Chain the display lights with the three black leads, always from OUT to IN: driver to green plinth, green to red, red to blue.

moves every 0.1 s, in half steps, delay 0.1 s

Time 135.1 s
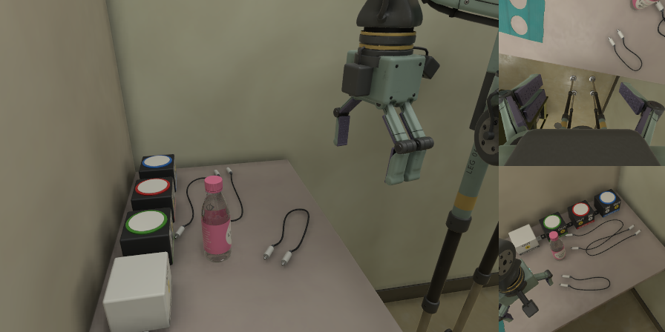C525 R543548357500600500465500594120e616512310

hold
B502497498
B507489493
B514479486
B519472480
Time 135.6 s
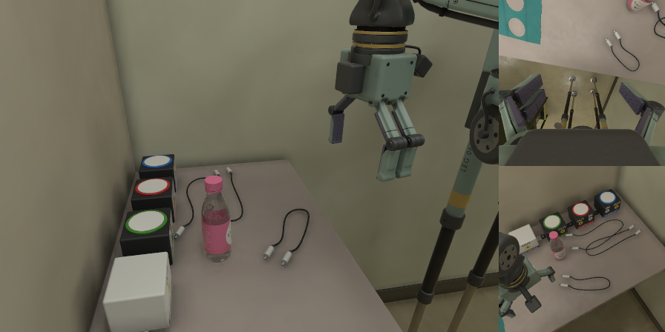C525 R538548363500600500467499594120e609512314

B521469478
B520470480
B517474483
B511483488
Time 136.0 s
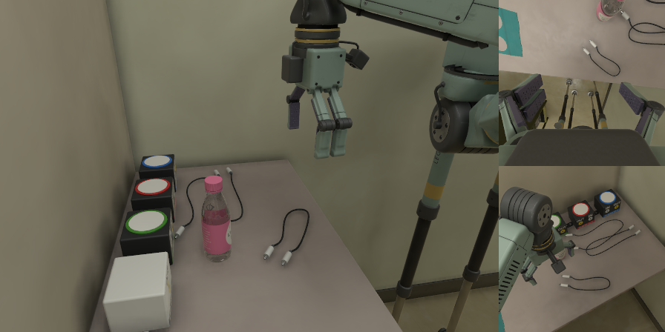C525 R522549381500600500473500596120e591512328

hold
hold
hold
hold
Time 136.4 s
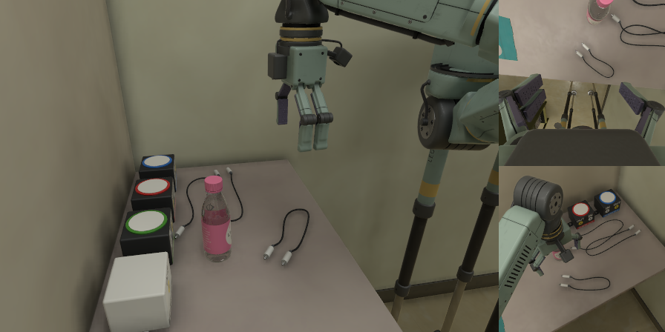C525 R521548383500600500474500596120e589512330

hold
hold
R500502500500500500460
R500512500500494500460
R500526500500488500460
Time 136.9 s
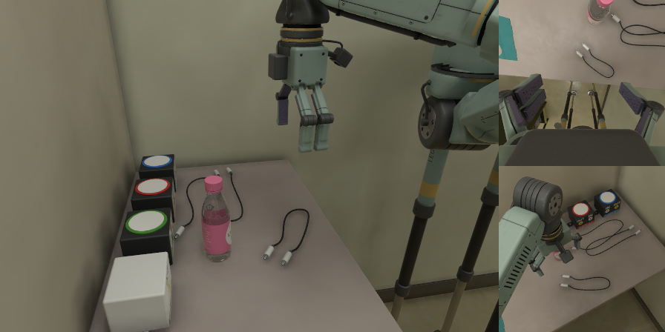C525 R521550384500600500472500596115e589512329

R501548498500478500460
R498568499500468500460
R498586499500460500460
R499596497500454500460e498542482
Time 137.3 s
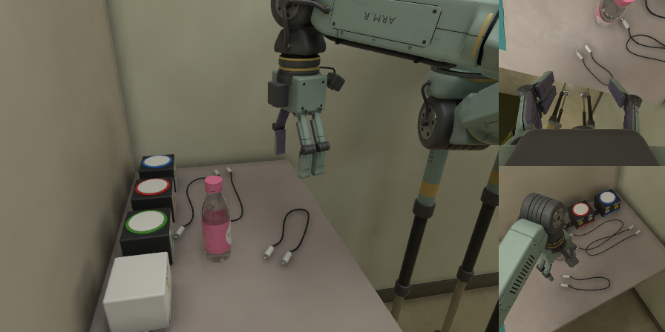C525 R521564383500600500451500587082e590515328

R499602497500452500460e494548481
R498602499499452502460
R500600500499452502461
R500596500500456500500
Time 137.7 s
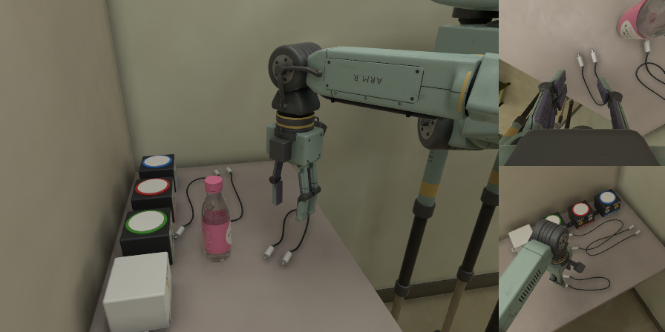C525 R520587383500600500423500564045e589523325

R500582500500466500500
R498566499499474502500
R500540500499484502500
R500520500
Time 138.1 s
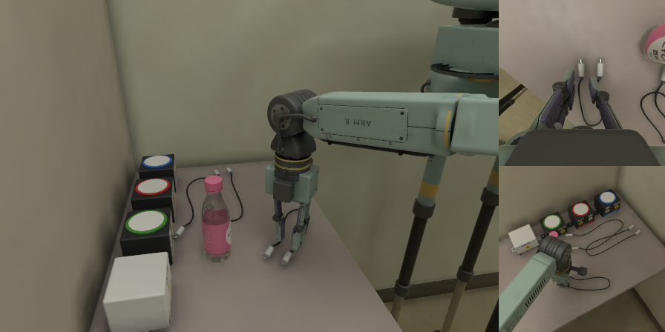C525 R520601383500600500412501547024e587527324

R500508500500498500500
hold
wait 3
R500508500
R500516500
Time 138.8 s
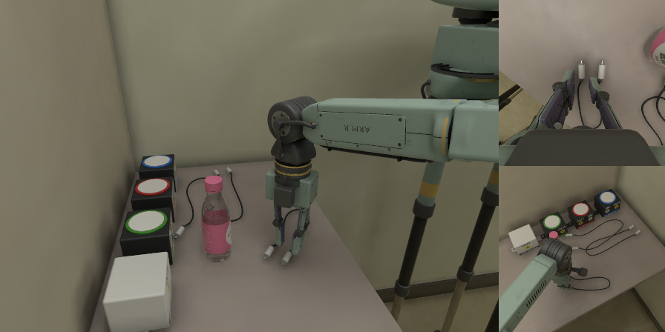C525 R520602383500600500411500546024e587528324

R500524500
R500528500
R500524500
R500514500
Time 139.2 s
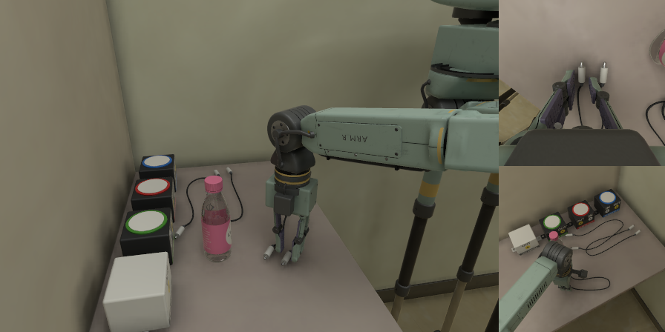C525 R520608383500600500411501546024e586531323

hold
R502502501
hold
hold
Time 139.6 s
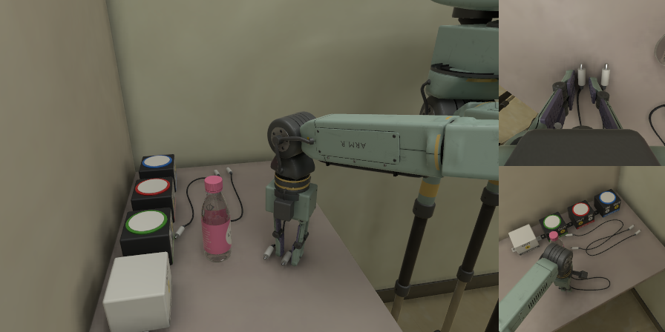C525 R520609383500600500411500546024e586531323

hold
R500500500500500500476
hold
hold
hold
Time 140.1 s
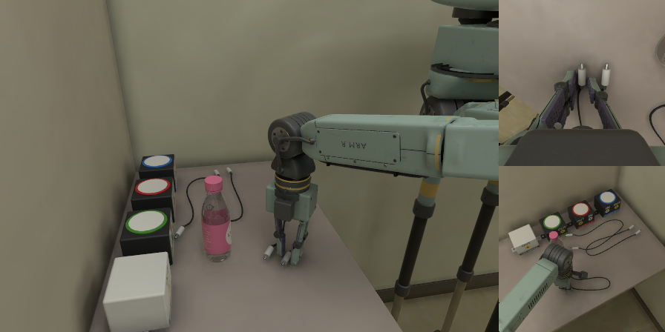C525 R520609383500600500411500546013e586531323

hold
hold
hold
hold
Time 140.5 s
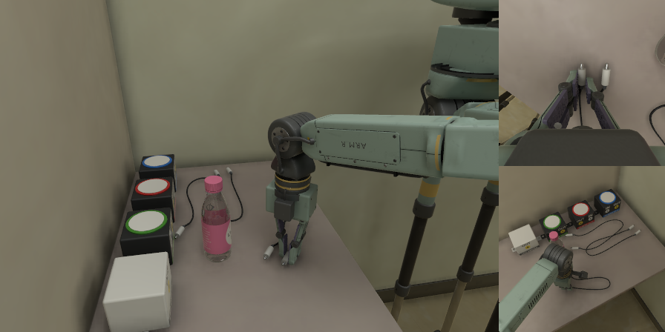C525 R520609383500600500411500546011e586531323

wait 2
R500492500
R499482497
R494472487500506500500
R486464474500516500500
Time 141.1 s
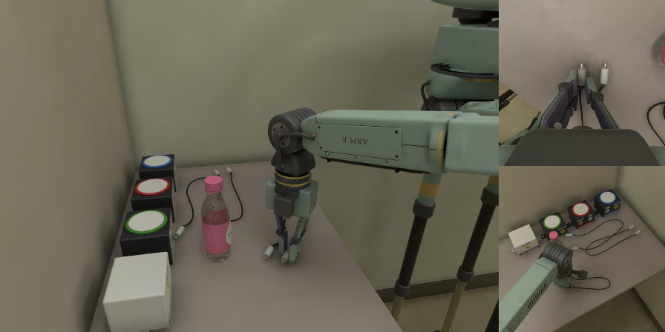C525 R520606382500600499412500547011e587529323

R471458456502530501500
R457460439500542500500
R444468428500550500500
R428476425500556500500
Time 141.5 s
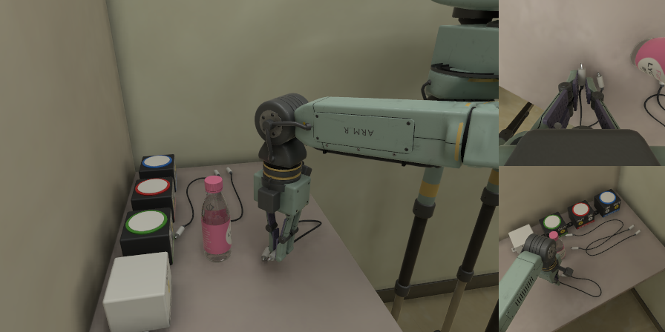C525 R511597370500600501429500570011e588530323

R415486433498560499500
R408494448497558501500
R407506464497554501500
R411516476497548501500
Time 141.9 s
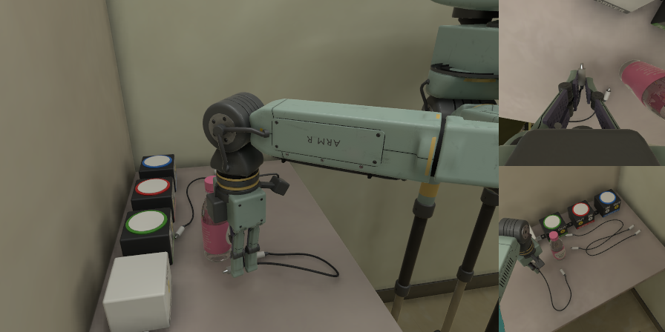C525 R494595359501600501460500592011e580533324

R425522489499536502500
R442524495499524502500
R467518497
R485512499
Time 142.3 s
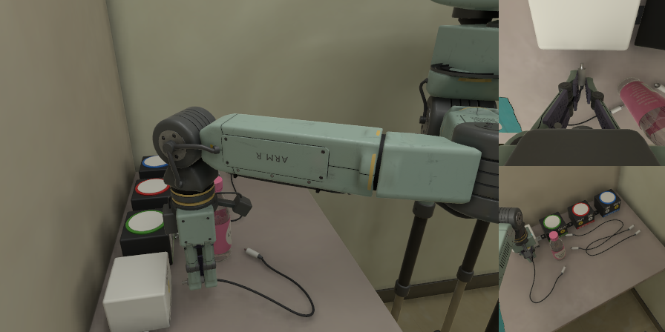C525 R480600356501600501483500599011e565538329

R494506500
R497502501499500502500
hold
hold
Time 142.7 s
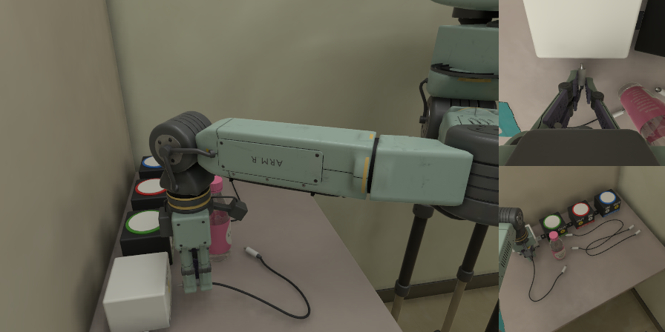C525 R479601356500600500483500599011e565539329

hold
R492500499
R485500499
R485500499
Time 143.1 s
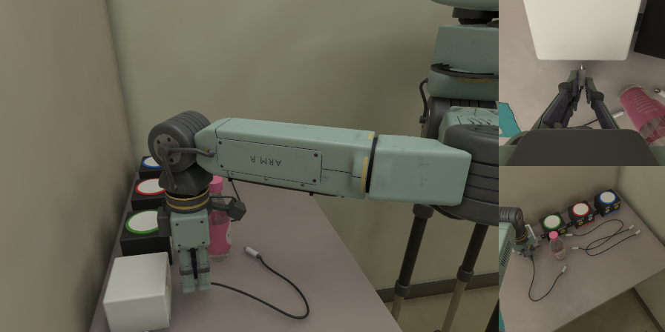C525 R477601356500600500483500599011e564539329

R488500498
R488500498
R490500499
R490500499
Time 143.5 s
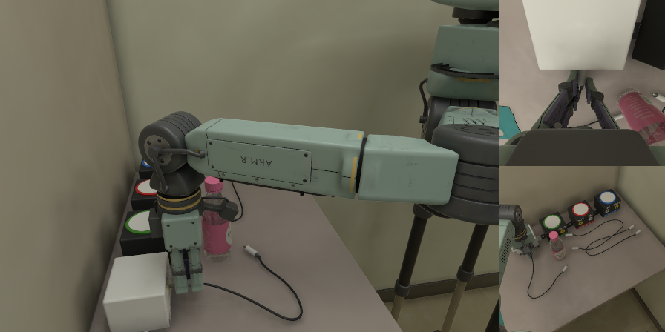C525 R475601355500600500483500599011e562539330

R486500497
R485500499
R485500499499500502500
R487500500499500504500
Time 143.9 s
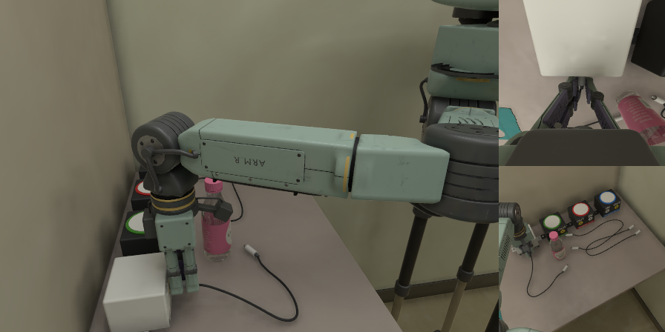C525 R473601355501600500483500599011e560539331

R485500499
hold
hold
R494500500
R500500500501500503500
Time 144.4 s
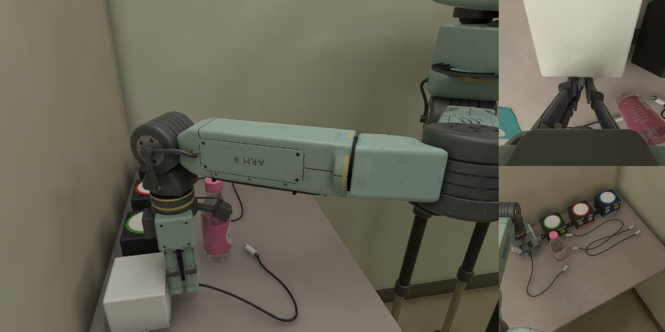C525 R473601355500600499483501598011e560539331

R502500501
hold
hold
R499500502501502498539
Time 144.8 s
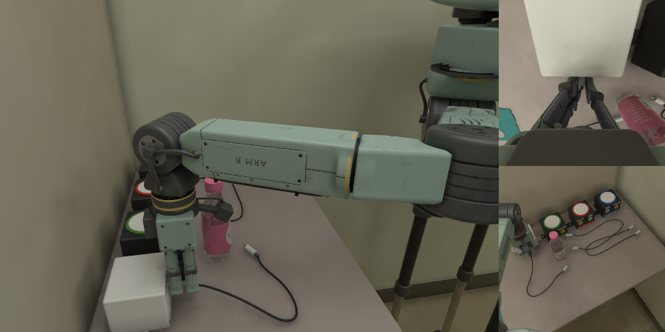C525 R473601355500600500483500598011e561539331

hold
hold
hold
hold
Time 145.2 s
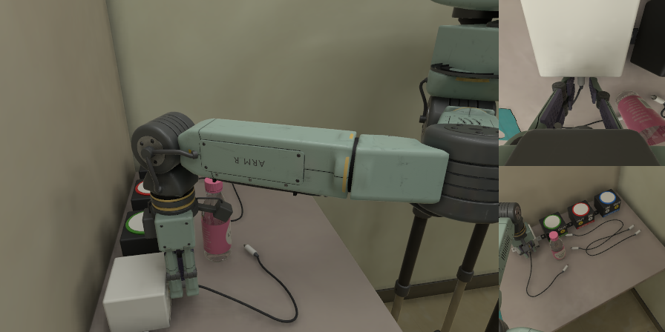C525 R473601355500600500484500599034e560539331

hold
hold
hold
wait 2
R502496501
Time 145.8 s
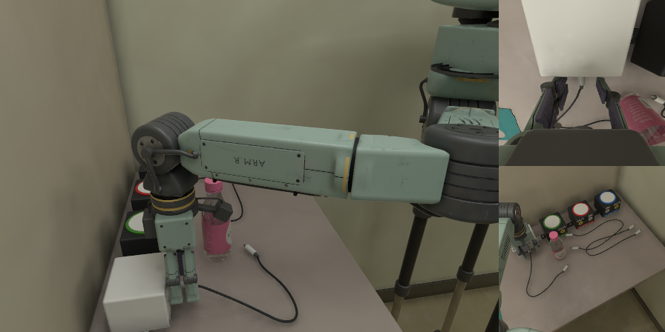C525 R473601355500600500483500599050e560539331

R504490499
R508478501
R513462505
R517446512
